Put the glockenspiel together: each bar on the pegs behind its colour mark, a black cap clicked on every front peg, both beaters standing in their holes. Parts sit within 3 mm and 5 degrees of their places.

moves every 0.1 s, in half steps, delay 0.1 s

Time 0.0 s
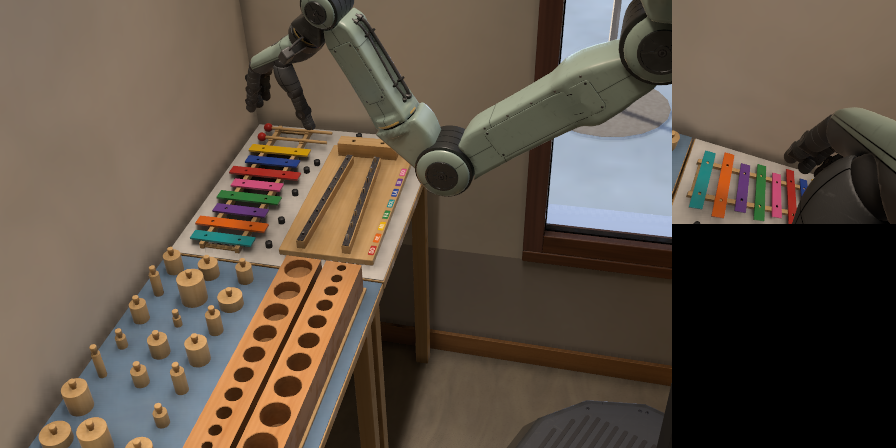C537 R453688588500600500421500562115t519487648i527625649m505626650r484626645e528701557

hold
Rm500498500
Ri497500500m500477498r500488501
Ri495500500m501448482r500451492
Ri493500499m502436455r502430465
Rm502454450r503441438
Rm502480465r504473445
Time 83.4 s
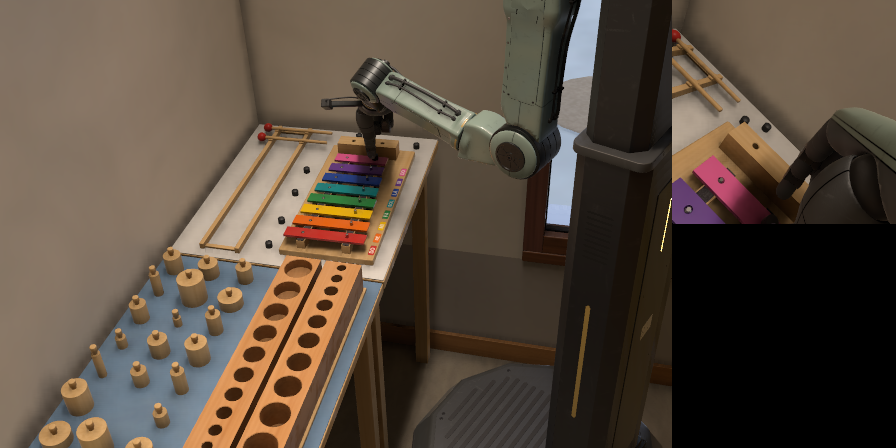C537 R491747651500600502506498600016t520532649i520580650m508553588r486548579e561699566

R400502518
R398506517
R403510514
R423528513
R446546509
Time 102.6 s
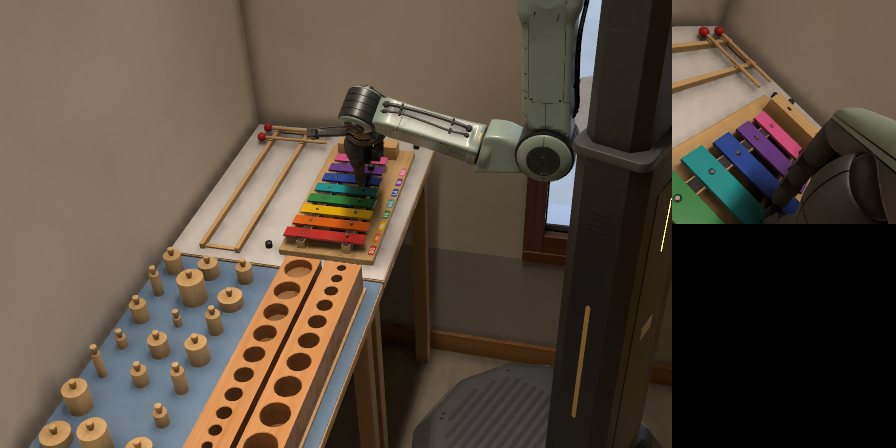C537 R488748621500600502506498600002t519541649i521570650m508553586r487548576e571699562

hold
R500500500
hold
R500500500
R498504501
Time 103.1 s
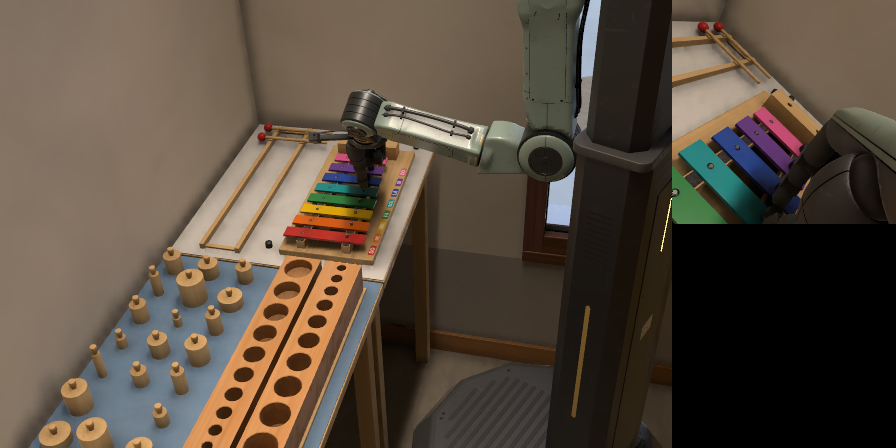C537 R488749621500600502506498600002t519541649i521570650m508553586r487548576e572699561

R498508501
R500510500
R500510500
hold
R500502500
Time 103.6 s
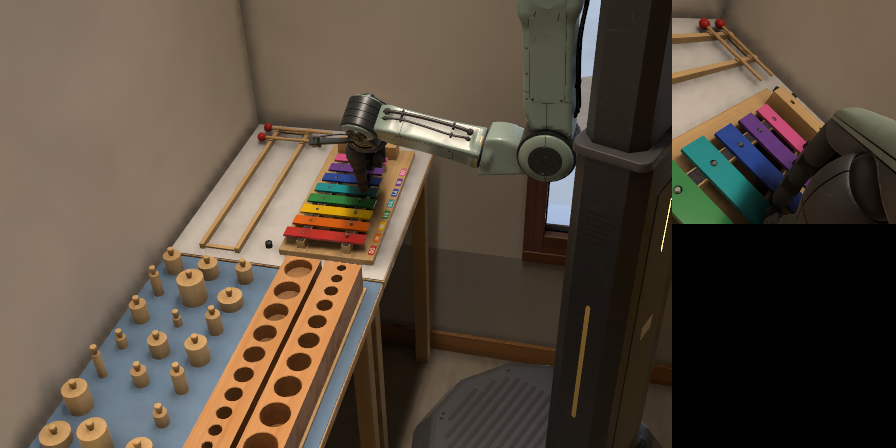C537 R488752621500600502506498600002t519541649i521570650m508553586r487548576e572699561

hold
hold
R500502500t501502499i500498499
Rt500501500i500499500
R500504500t500499500i500501500
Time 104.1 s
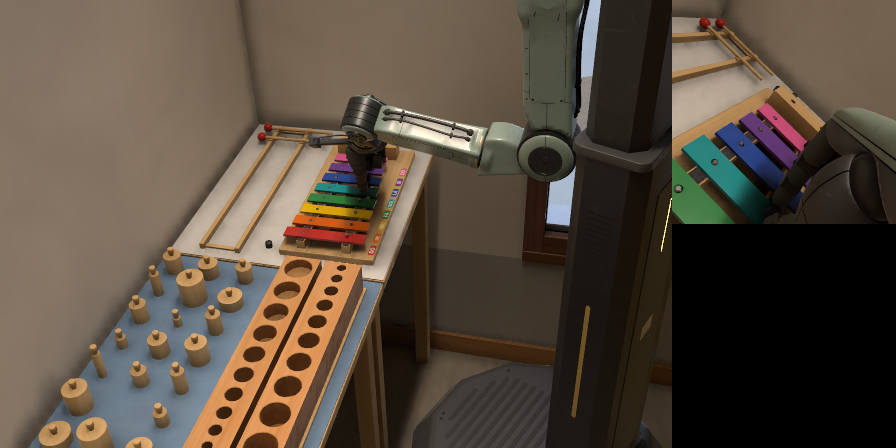C537 R488752621500600502506498600002t520541649i521570650m508553586r487548576e572699561

hold
Rt500499500i500501500
Rt500499500i500502500
Rt500497500i499504500
R500496500t500494500i499507500m500500501r500500501
R500482500t500492500i499508500m500500502r500500502
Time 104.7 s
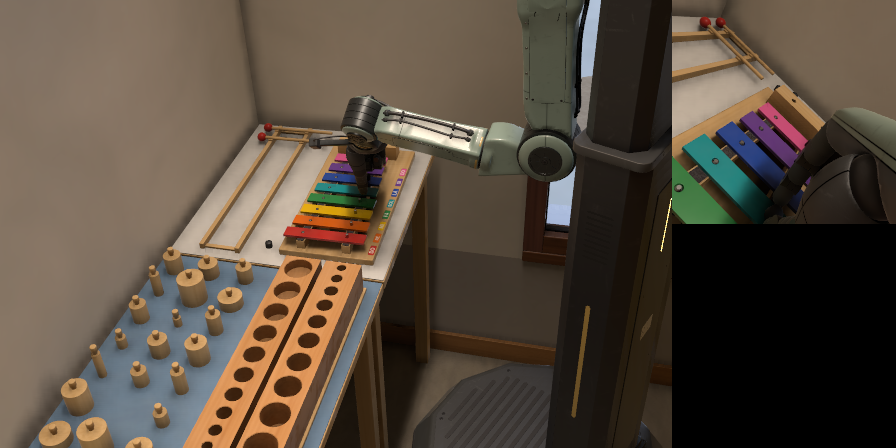C537 R488752621500600502506498600005t519539649i521573650m508553586r487548576e572699561

R496472497t500495500m500500502r500500503
R472472481m500500502
R445476462m500500502r500500502
R426488452
R418500447
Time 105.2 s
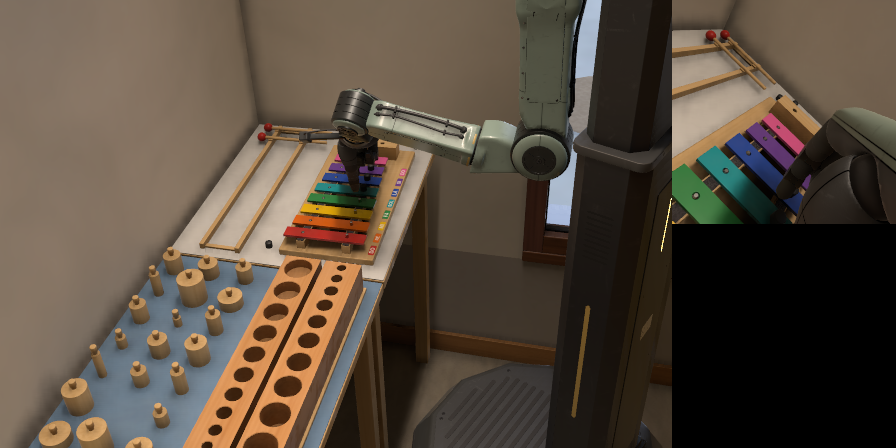C537 R482746617500600503506497600016t519532649i520580650m508553589r487548579e567699563

R417504445
R419504444
R419504444
R417504445
R417506445
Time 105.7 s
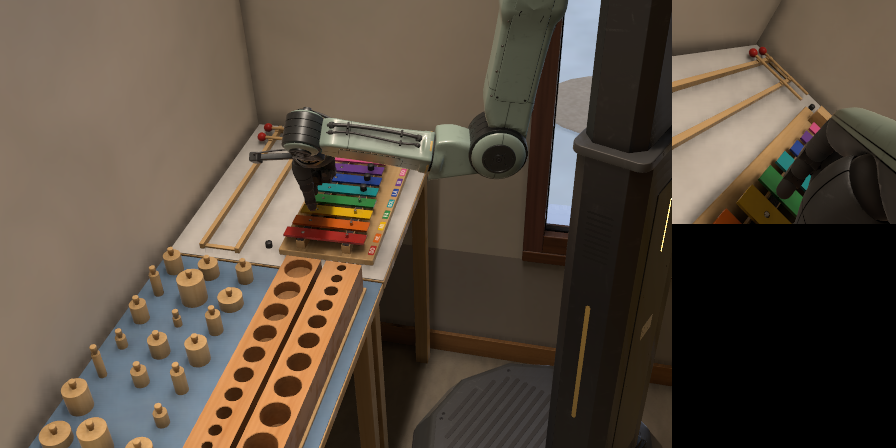C537 R460747601500600503506497600016t519532649i520581650m508553589r487548580e548698565

R421510448
R438526459
R460544472
R481546486
R494534497
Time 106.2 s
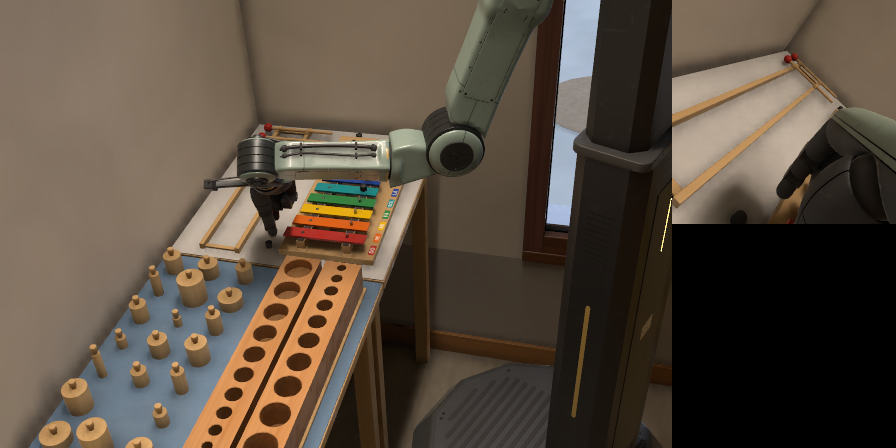C537 R441753589501600503506497600016t519532649i520581650m508553589r487548580e529694562

R500518500
hold
hold
hold
R490508508t500505500i500496500
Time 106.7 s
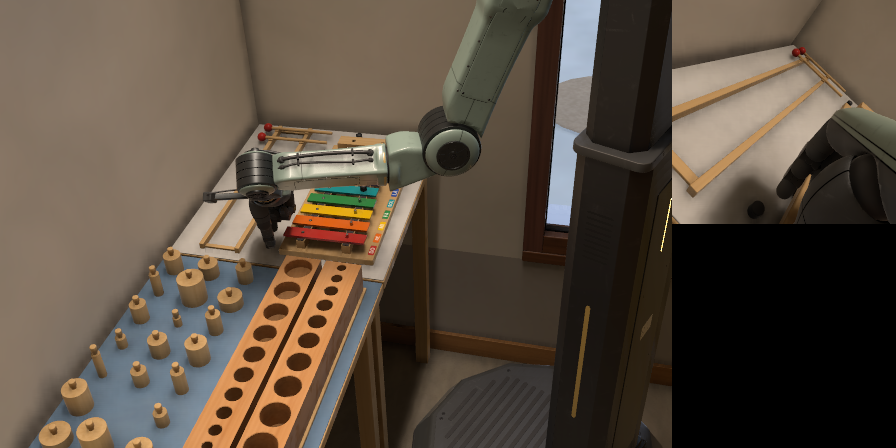C537 R441758588500600502506498600016t519532649i520581650m508553589r487548580e529694562

R483518514t500505499i500495499
R487524509t500502500i500498500
R495524503t500501500i500498500
R500516500t501505499i501495499m500500499r500500499
R502506499t500501500i500499500m500499500r500500501
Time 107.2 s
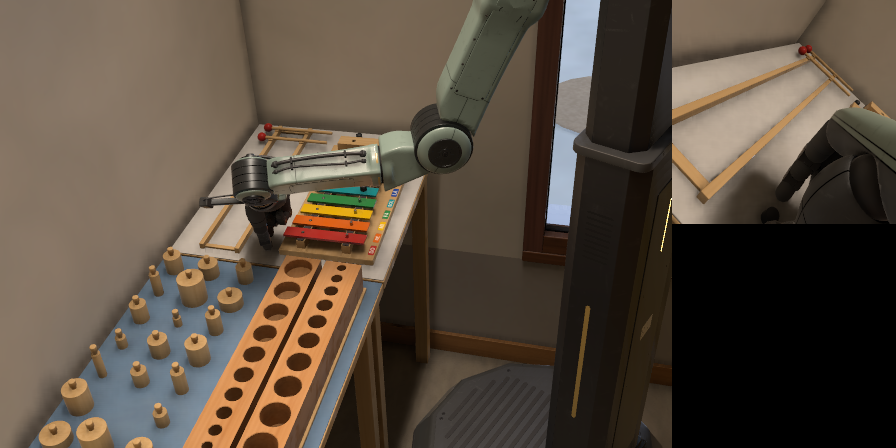C537 R438763590501600502506498600011t519535649i520577650m508553589r487548580e525692563

R502502499r500500501
Rm500500501r500500501
hold
R500500500r500500499
Rt500502500i500498500
Rt500505500i501495500
Rt500505500i501495500
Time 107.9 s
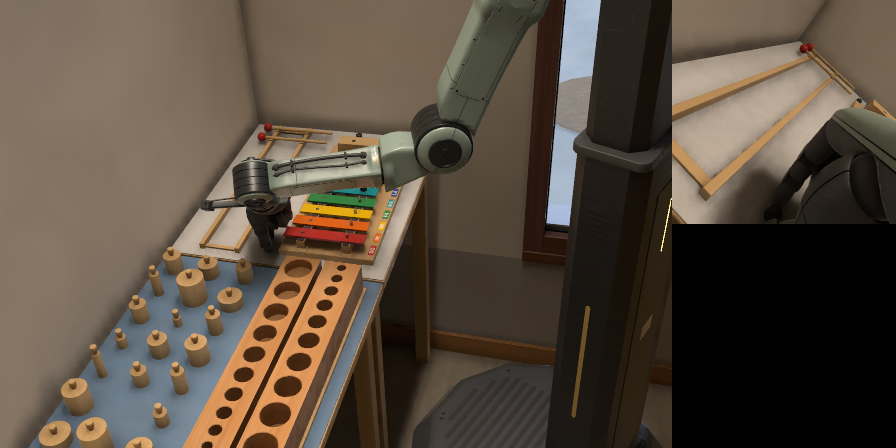C537 R438764590500600502506498600008t519537649i521576650m508552590r487548580e525692563

Rt500505500i501495500
Rt500502499i500497499m500500499
Rm500500497r500500498
Rt500503499i500497499r500500497
R500498500m500500497
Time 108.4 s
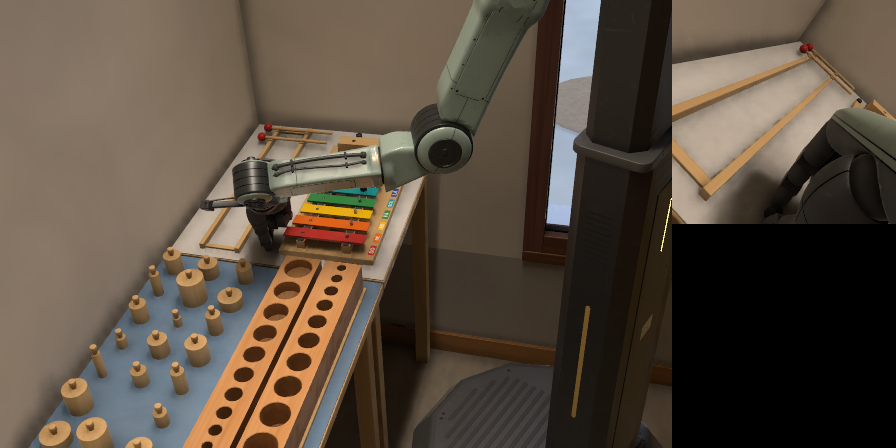C537 R438764590500600502506498600002t519541648i521571650m508553589r487548579e525692563

R500496500
R500494500
R500490500
R500478500
R503462501
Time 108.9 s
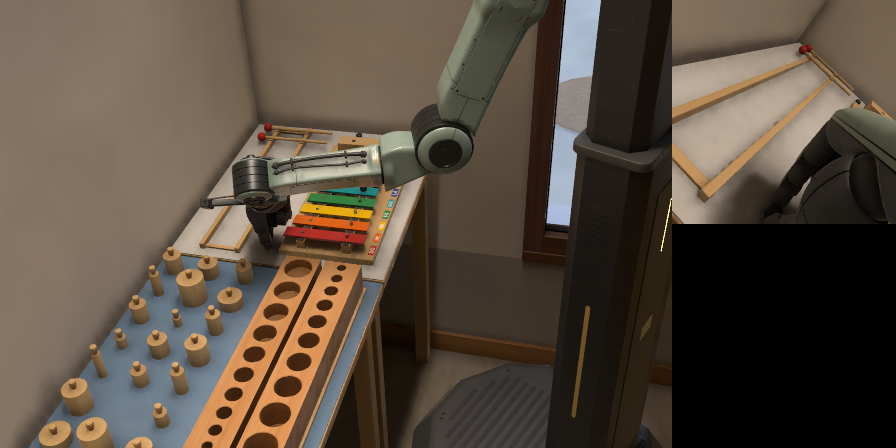C537 R438762590500600502506498600001t519541649i521571650m508553586r487548577e526693563

R512438505
R527424512
R557444526
R586474537
R599492544
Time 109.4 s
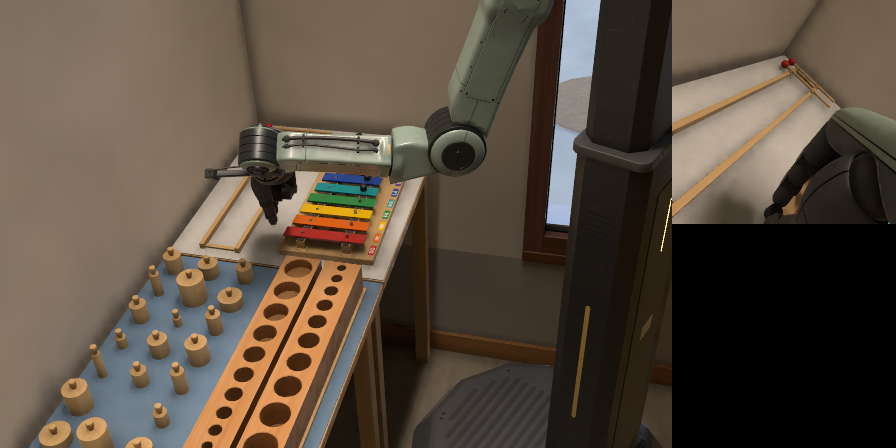C537 R442748592500600502506498600001t519541649i521571650m508553586r487548577e533695564

R602498544500500500500
R602502544
R599504544
R596502541
R589502538
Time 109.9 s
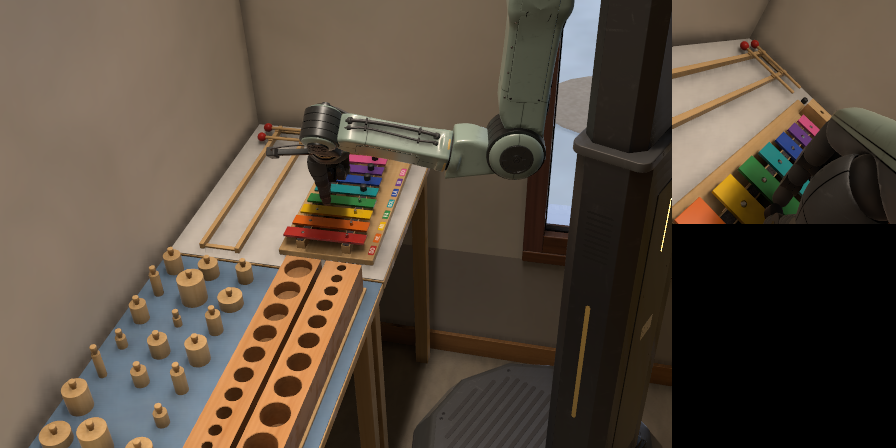C537 R472746605499600501505499600001t519541649i521571650m508553586r487548577e560699565

R562512525
R532522512
R510518506
hold
hold
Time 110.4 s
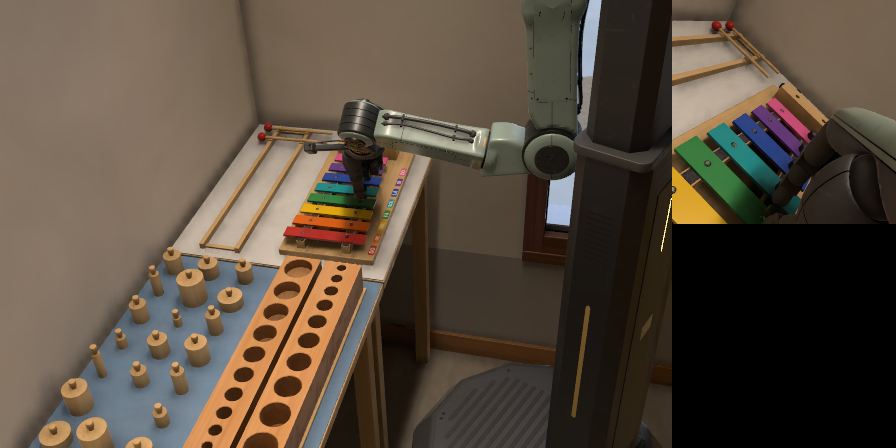C537 R486749611500600502506498600001t519541649i521571650m508553586r487548577e573699562

hold
R501500497
R501502497
R499504498
R500504500
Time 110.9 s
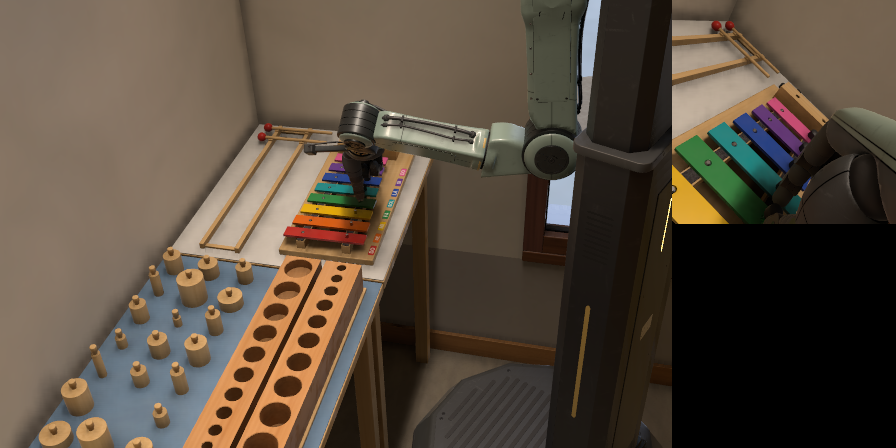C537 R486750611500600502506498600001t519541649i521571650m508553586r487548577e573699562

R500508500
R500510500
R500506500
R500502500
hold
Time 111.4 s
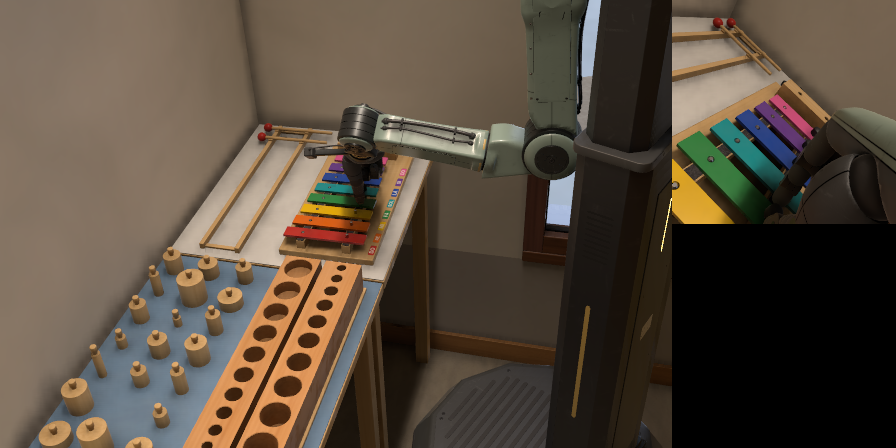C537 R486752611500600502506498600001t519541649i521571650m508553586r487548577e573699562

hold
R500502500t500502500i500498500m500500499r500500499
R500504500t500501500i500499500m500500499r500500499
R500504500t500499500i500501500m500500501r500500501
Rm500500501r500500501
R500502500t500499500i500501500
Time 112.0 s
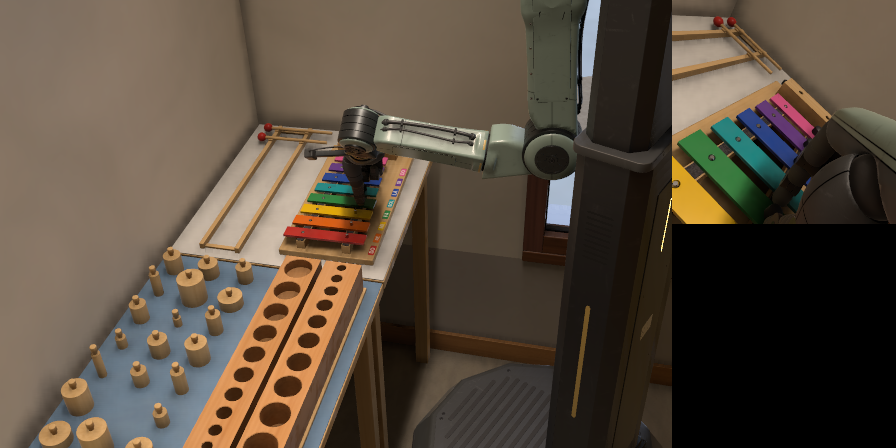C537 R486752611500600502506498600002t519541649i521571650m508553585r487548576e573699562

Rt500499500i500501500
R500498500t500497500i499503500
R500492500t500493500i499507500m500500501r500500501
R500480500t500493500i499508500m500500502r500500502
R504470507r500500502
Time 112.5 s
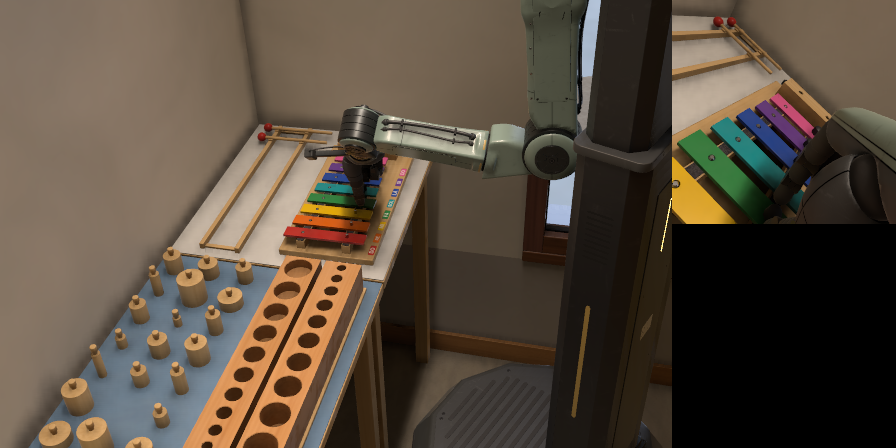C537 R486752611500600502506498600008t519537649i521575650m508553587r487548577e573699562

R519472535500496500500m500500502
R537480567500492500500t501499500r500500501
R544490581500492500500
R545498582502492499500
R545502582502492499500
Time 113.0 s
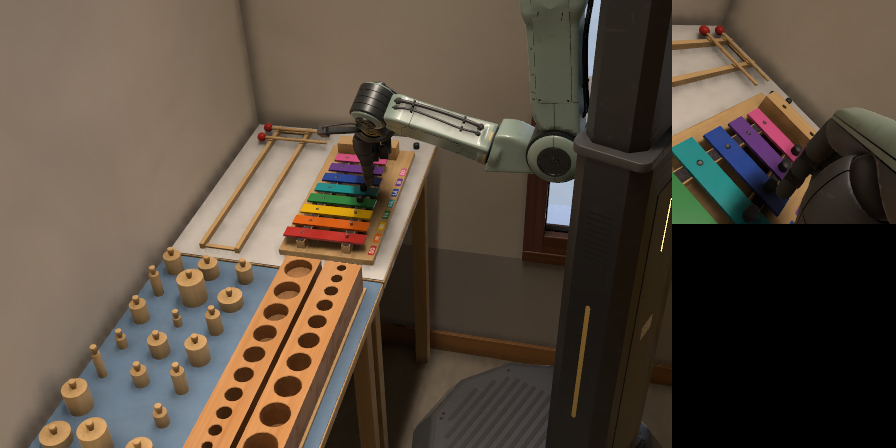C537 R493746623500600501501499600015t519532649i520580650m508553589r487548579e576698559

R545504582502492499500
R545504582503492501500
R546504584503490501500
R547504586502490499500
R549504589502492499500
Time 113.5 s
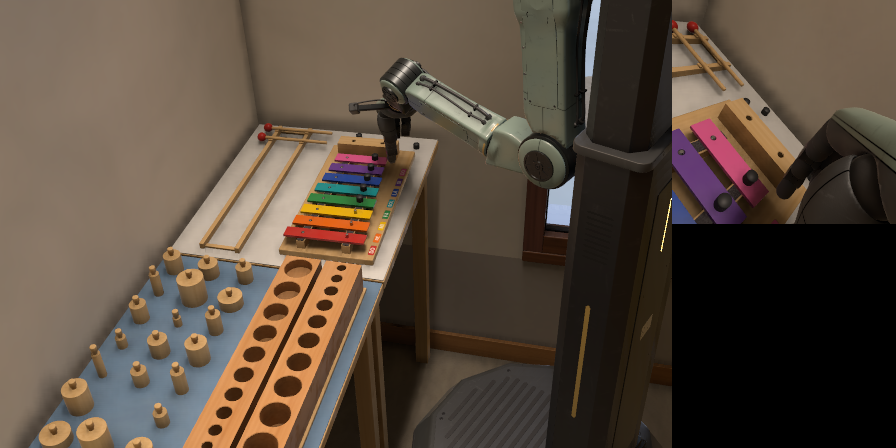C537 R505747646499600501492499600016t520532649i520581650m508553589r487548579e572698554

R550504591502492499500
R551504593504490500500
R549508589503490501500
R540528574502492499500
R527544554
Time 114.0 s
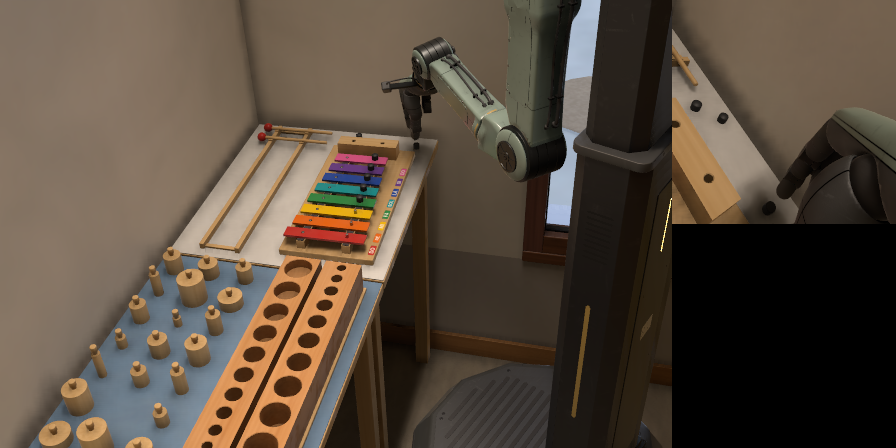C537 R518748670499600501483499599016t520532649i520581650m508553589r487548579e563699562

R514546526502498499500
R504538507
R499522498
hold
R500500500
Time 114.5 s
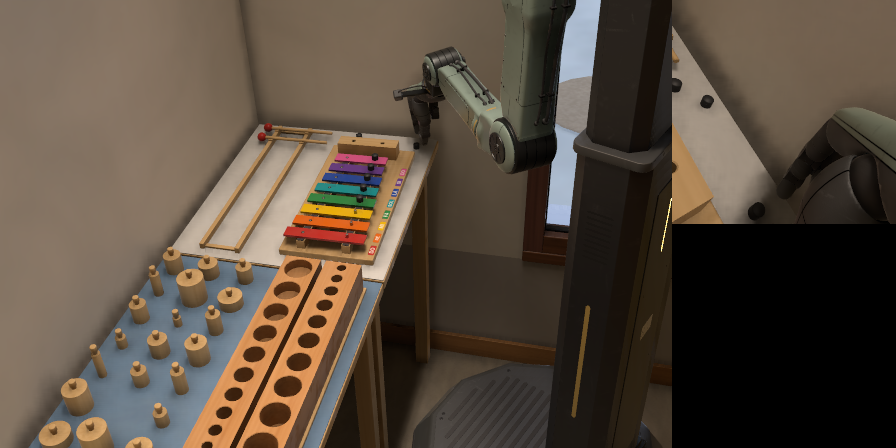C537 R522758678500600501481499598016t520532649i520581650m508553589r487548579e561699567

hold
R498502501t500503500i500497500
R489510504500506500500t500502500
R482518508500510500500t500506499i501493499m500500499r500500499
R487524505t500501500i501497500m499500500r500500501
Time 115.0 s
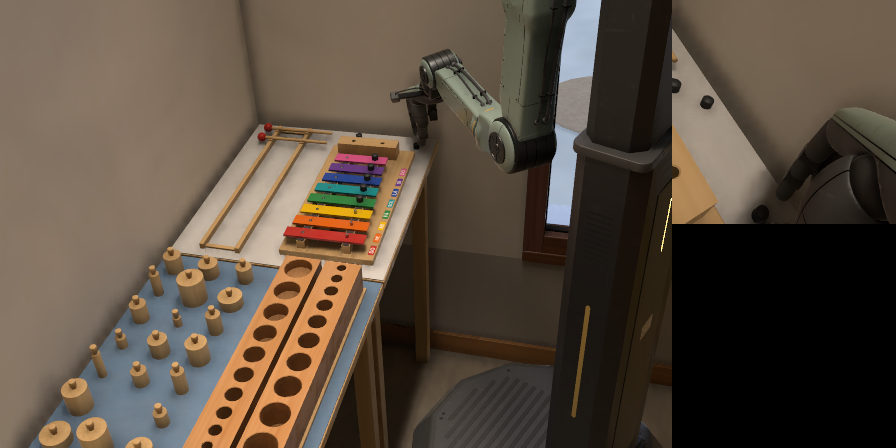C537 R521759678500600502484498599012t520534649i520578650m508553589r487548579e561699567

R496522502500502500500t500502499i501497499r500500501
R500514500t500506499i501494499m500500498r500500498
R500508500t499500500i499501500m500500501r500500499
Rt500499501r500500501
Rt500497501r500500502
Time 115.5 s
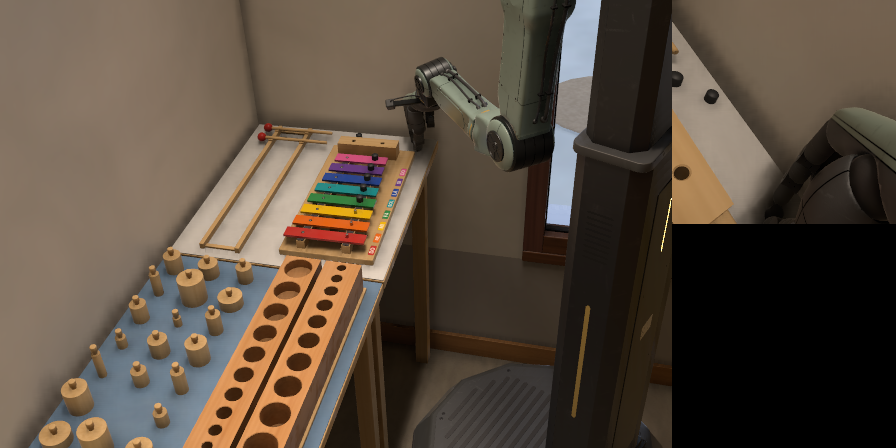C537 R520764679500600502486498599006t519538648i521573650m508553589r487548578e560699569

Rr500500501
hold
Rt500502500i500499500
Rt500505500i501496500
Rt500505500
Rt500505500i500496500
Rt500501500i500499500m500500499
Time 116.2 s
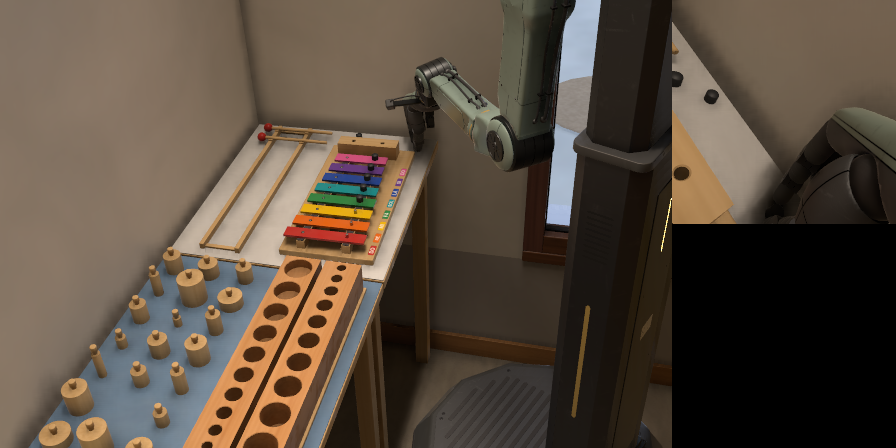C537 R520764679500600502486498599003t520540649i522572650m508553590r487548580e560699569

Rt500502499i500499499m500500498r500500498
Rt500503499i500497499m500500497r500500497
R500498500m500500497
R500496500r500501498
R500492500m500499498
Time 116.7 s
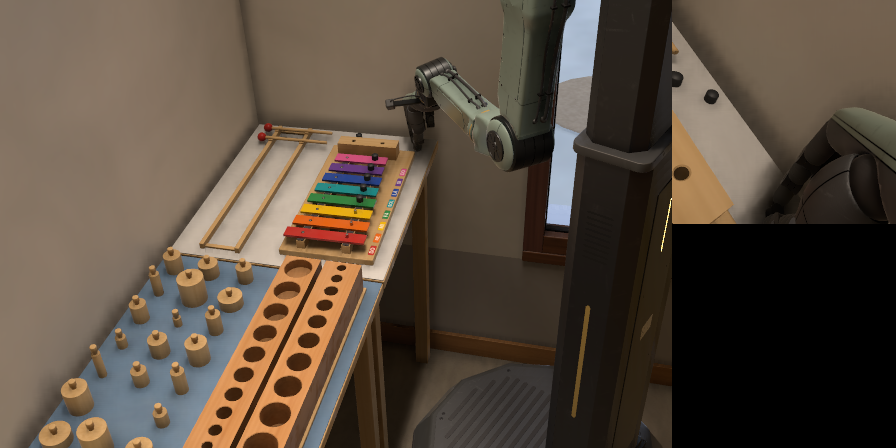C537 R520764679500600502486498599001t520542649i521571650m508553587r487548577e561699569

R502488499
R502478499r500500499
R499462498
R494436489500502500500
R487424473
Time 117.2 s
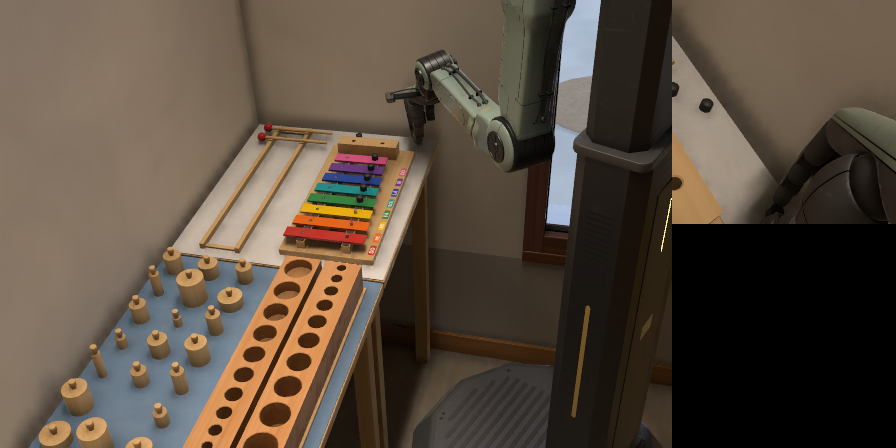C537 R520758679500600502486498599001t519542649i521571650m508552585r487549576e561699568

R473446442500504500500
R461476416500506500500
R455494406499506498500
R453500402498506501500
R453502402498508501500
